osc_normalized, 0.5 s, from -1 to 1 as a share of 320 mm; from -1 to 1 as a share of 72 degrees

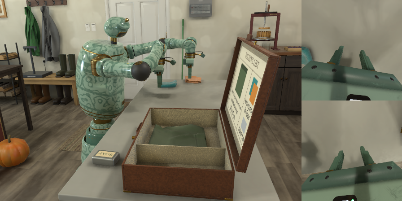R 427 -144 158, 0 0 -100, 0 -100 0, 50. L 603 105 152, 0 1 -100, -2 -100 -1, 50. Base. Camera 591 -1621 546, -14 94 -31, 99 14 -4

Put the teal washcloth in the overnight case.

[0.002, 0.000, -0.002, 0.000, 0.000, 0.000, 0.10, 0.000, 0.000, 0.000, 0.000, 0.000, 0.000, 0.09, 0.000, 0.476, 0.000]
